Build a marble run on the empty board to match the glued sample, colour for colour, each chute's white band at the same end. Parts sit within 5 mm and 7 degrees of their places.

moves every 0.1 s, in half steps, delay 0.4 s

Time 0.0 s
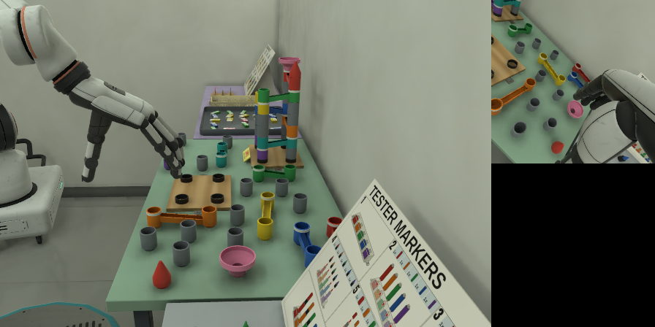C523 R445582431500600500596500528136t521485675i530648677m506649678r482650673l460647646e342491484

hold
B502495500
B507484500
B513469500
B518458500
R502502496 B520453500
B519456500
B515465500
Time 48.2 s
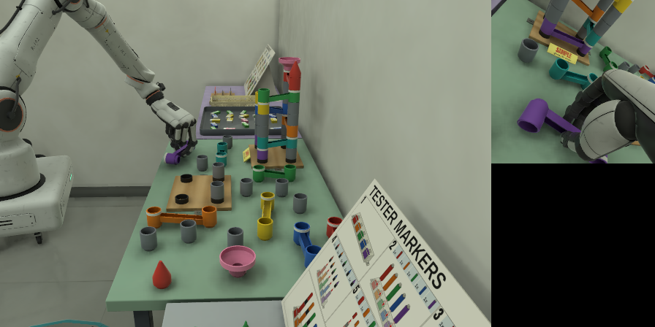C523 R444632590500600500594500465007t522550676i533578678m509578678r486558581l469559573e383501522

R508504501500530500500
R506506501500526502500
R504506500500518502500
R502506500500508500500
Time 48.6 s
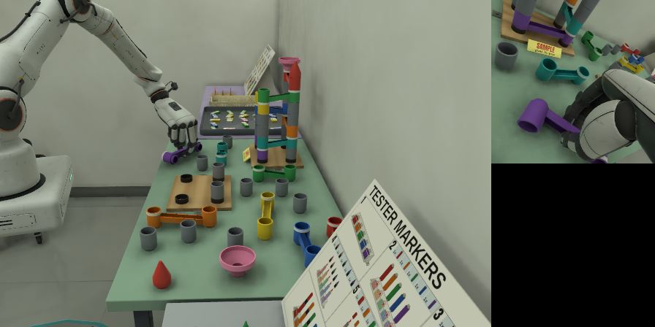C523 R446633591500600500581500441007t522550676i533578678m509577678r486561580l469559572e385507527

hold
R498500496500500500500
hold
hold
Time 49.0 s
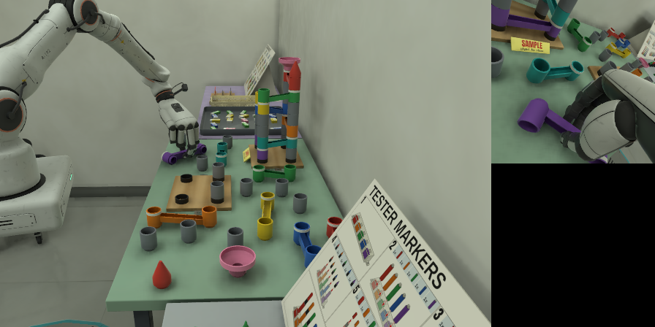C523 R447634591500600500569500428007t522550676i533578678m509577678r486561579l469559572e388514531

R498502498500500500500t500511497i499495498m500493497
Rt500504499i500498499m500498499
Rt500499500i500501500m500501500
Rt500499500i500501500m500501500
Rt500498500i500502500m500502500
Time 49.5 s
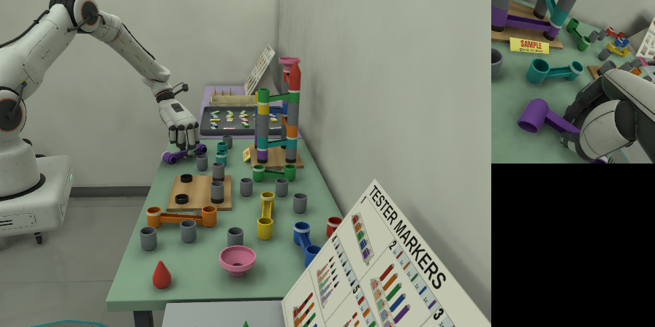C523 R447635591500600500569500427007t522550676i533578678m509577678r486561579l469559572e388514531

Rt500498500i500503500m500502500
Rt500495500i500507500m500507500r500499502l500499502
Rt500488500i500512500m500513500
Rt500489500i500512500m500513500r500497509l501497507
Rt500495500r500498506l501499504
Rt500501500r500496506l501498507
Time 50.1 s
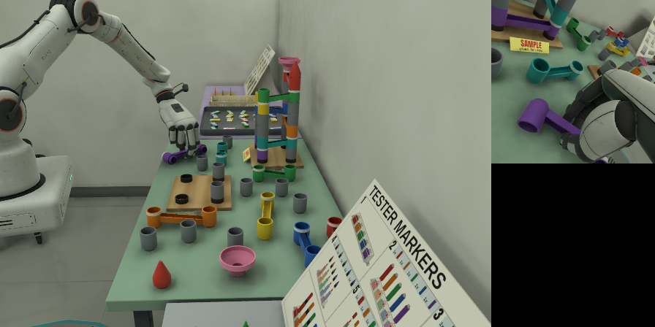C523 R447635591500600500569500427013t521547677i534581678m509580678r486561579l469559572e388515531

Rm500501500r500498505l501499506
hold
hold
R498478498t500495500i500505500m500505500r500501502l501500501
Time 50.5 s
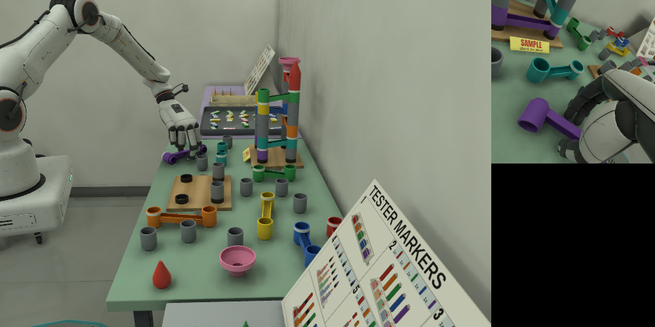C523 R447635591500600500569500427037t521536677i534595678m509594678r486558587l469557578e388515531

R498458498500498500500t500490500i500511500m500511500r500501502
R500454500494486495500t500489500i500511500m500511500r500501502
R500464502489472491500
R499474508489468489500
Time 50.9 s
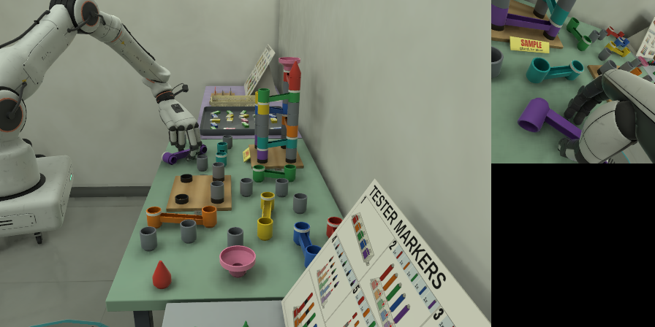C523 R447635591500600500569500427036t521537677i534595678m509595678r486556592l470556584e388514531

R501482510487468489500
R501488512487466489500
R503490514485464491500
R504492518481458490500
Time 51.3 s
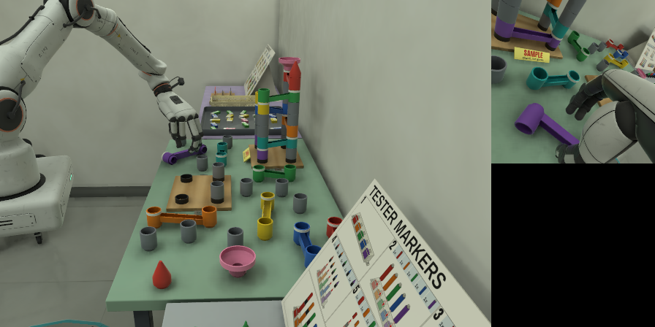C523 R448626592504600495578494438059t521526677i534607678m509607678r486557594l470555584e384509529

R504492522475452490500
R504492522473448489500
R506492523471446491500
R506492523469448493500
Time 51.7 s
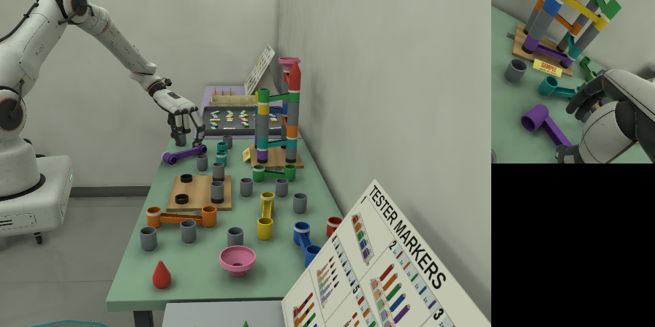C523 R449623595514598486591482463060t521526677i534607678m509607678r486557594l470555584e381509529

R506494523466450495500
R504494522464450499500
R504494522464454501500
R506492521468462501500
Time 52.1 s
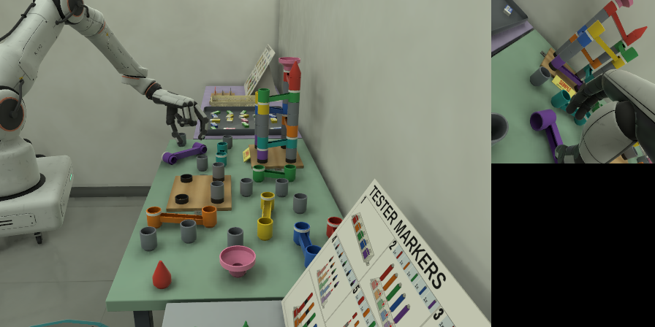C523 R451622599528592472596473506060t521526677i534607678m509607678r486557594l470555584e379509530

R506494519472466501500
R505496515478472502500
R503502510482478502500
R501508508482482502500
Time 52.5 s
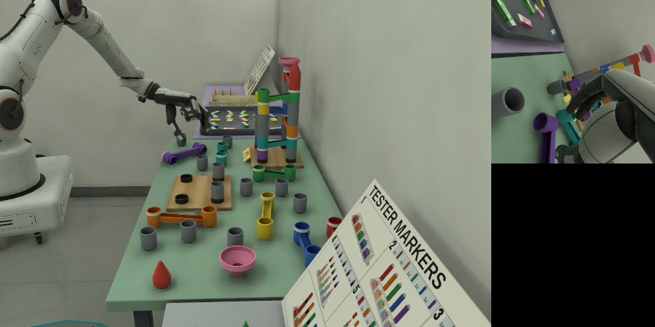C523 R453621604539583461588478543060t521526677i534607678m509607678r486557594l470555584e378509530

R501512506482482502500
R500512502486486503500
R500510498492492503500
R500504498496496502500
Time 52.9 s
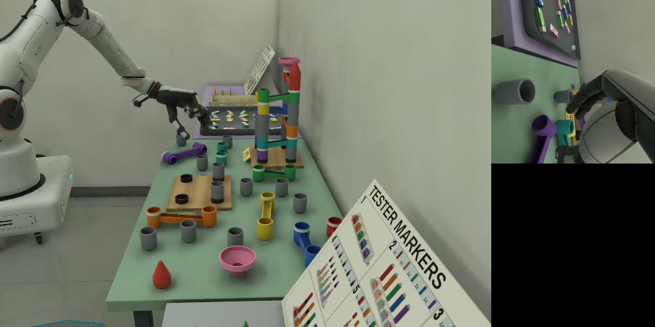C523 R454620607548575455576490564060t521526677i534607678m509607678r486557594l470555584e379510531

hold
R498498498
hold
R498500498t500505500i500496500m500497500
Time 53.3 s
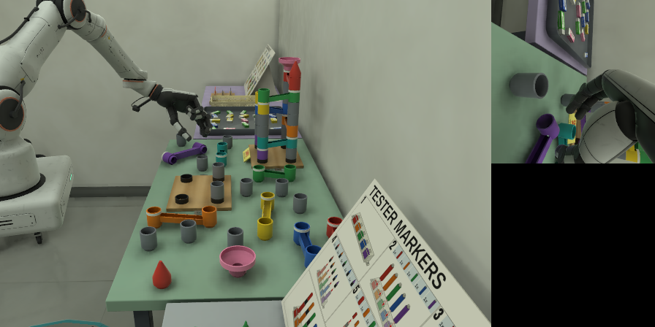C523 R455623608551571451569500572060t521526677i534607678m509607678r486557594l470555584e379512533

R496510498502498500500t500507500i500494500m500495500
R496522498i500494500m500495500
R496532498t500505500i500494500m500495500
R496534500502500500500t500504500i500494500m500495500
R496530500t500504500i500494500m500495500
R498524498t500504500i500494500m500495500
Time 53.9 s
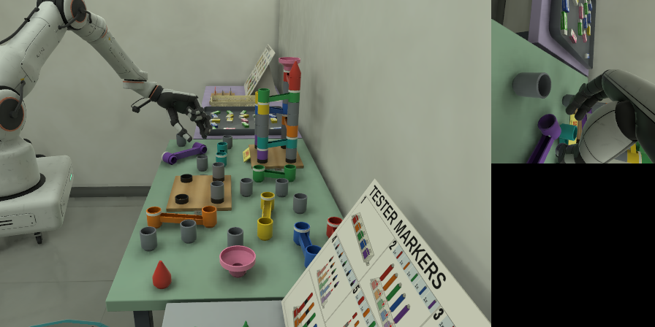C523 R455625608551571452568500573050t521531677i534602678m509603678r486557594l470555584e379513533

R500514498t500504500i500494500m500495500
R500506498t500504500i500494500m500495500
R498502498t500499500i500499500m500495500
Rm500495500
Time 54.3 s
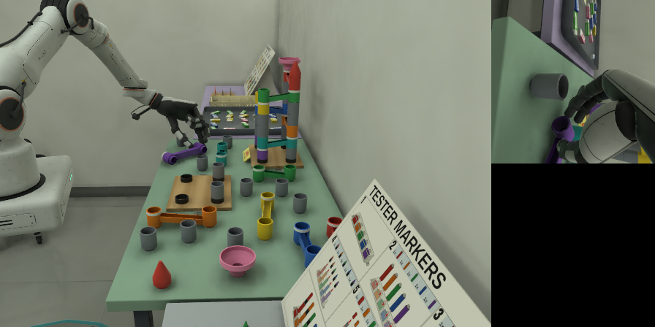C523 R454632608551571452568500573039t521536677i534595678m509597678r486557594l470555584e380517535

Rt501500500m500494500
Rt501508499i500495499m500499499r500500499
Rt502515497i499492498m500497498r500500496l500501497
Rt502519496i499491498m500495497l501500496
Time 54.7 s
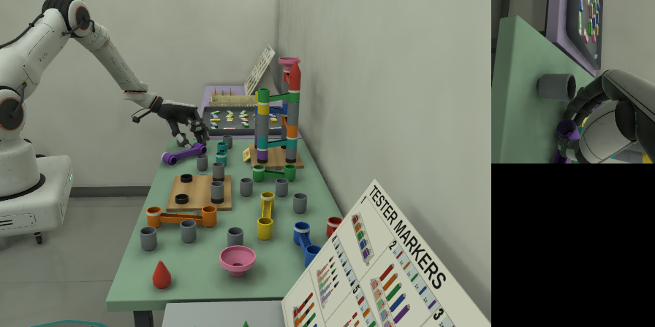C523 R454634608551571452568500573033t521537677i534591679m509591678r486557594l470555584e380518536

Rr500500496l501501496
Ri499490497m499493497r500500496l501501496
R500496498r500500496
R500486496502498504500r500501496l500501497
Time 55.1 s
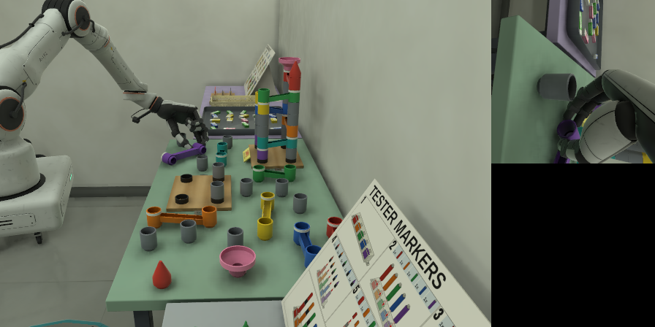C523 R454634608551571452568500573031t521538677i534590678m509590678r486557592l470556583e380518536

R502472496503498510500t502514496i499492498m500495498r500501496l500501497
R504470496508498523500t502513497i499493498m500496499r499501496l500501497
R504476496511496533500r499501496l500501497
R505480494513494535500l500501497
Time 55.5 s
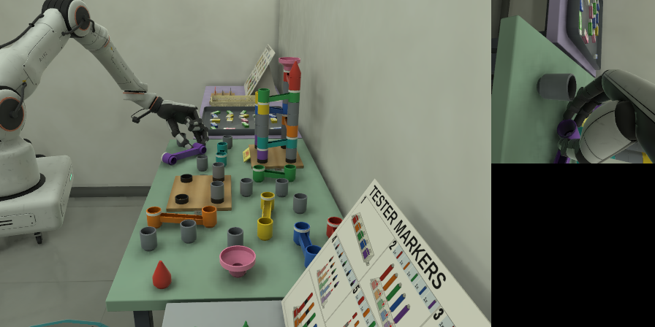C523 R454634608551571452568500573030t520538677i534590678m508589678r486557587l470557578e380518536

R503484494513496531500t501515497i498492498m500495498r500502498l500501498
R500488496513496529500t501517496i498491498m500494498r500502499
R498490496511496527500r500502499
R499490494513496529500r499502499
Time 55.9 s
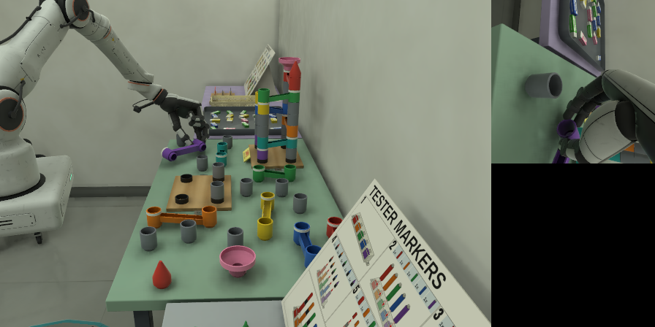C523 R454629608539582458565508575030t521538677i534590678m509589678r486558581l469559574e384508528

R499490494515494534500
R499490494517494534500
R498490496517494532500
R501492494515496530500
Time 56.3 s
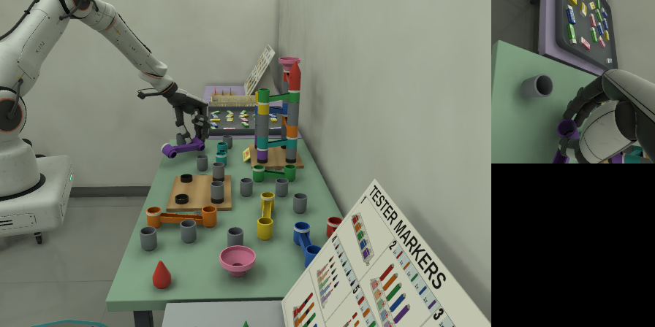C523 R453628608524591466561514578030t521538677i534590679m509589678r486560580l469560572e387504523

R501494494515496532500
R499494494517494532500
R499494494519494532500
R499496494519494534500
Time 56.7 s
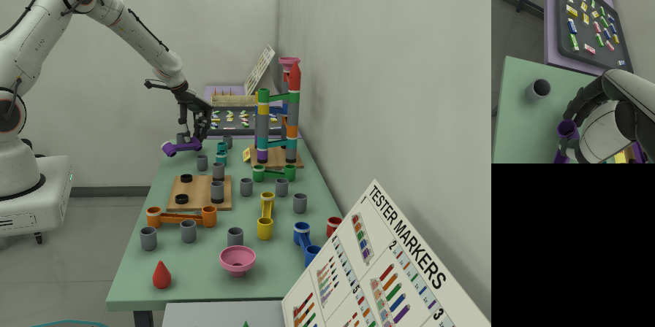C523 R452627608501598478553518583030t521538677i534590679m509589678r485561579l469560572e394501517

R499496494521494536500
R499496494524494538500
R499494494525494536500
R496496496523494532500
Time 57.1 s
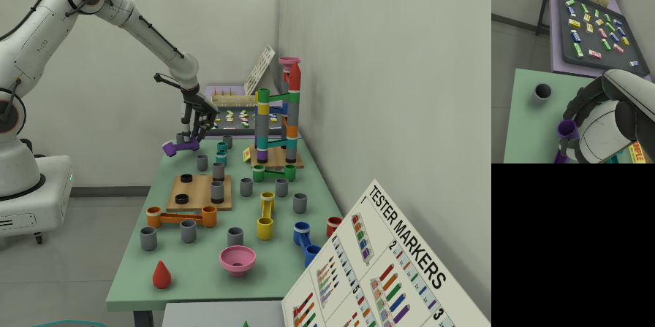C523 R451626607483598488546519587030t521538677i534590679m509589678r485561579l469560572e399502514

R496500496521496530500
R498504496518498526500
R499508494518498526500
R499510494518496526500
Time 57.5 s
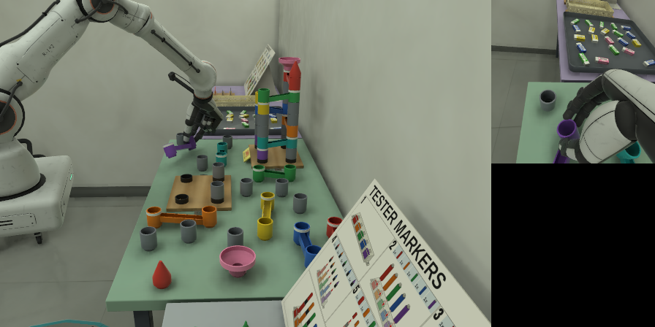C523 R449625607456590503535514592030t521538677i534590679m509589678r485561579l469560572e410508512

R501512494516498522500
R500510496513498515500
R500506496507500511500
hold
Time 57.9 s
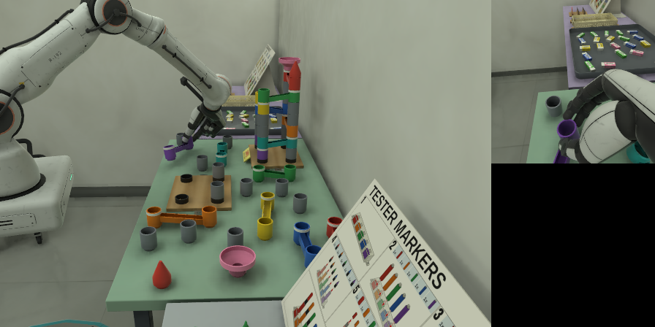C523 R448626607440579513530508595030t520538677i534590679m509589678r485561579l469560572e418516511

hold
Rt502514496m500495498
Rt502512498i499492498m500496499
R498500498502500500500
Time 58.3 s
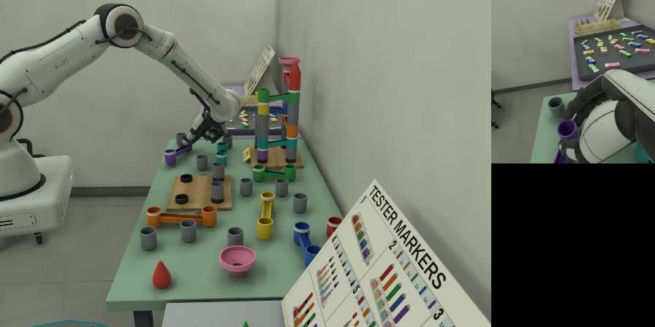C523 R448628607432572518529503596030t520538677i534590679m509590678r485561579l469560572e422521512

R498504498504500502500
R498506496506500505500t502514497m500496498
R498506496t502515496m500495498
R498506496504500502500t502514497
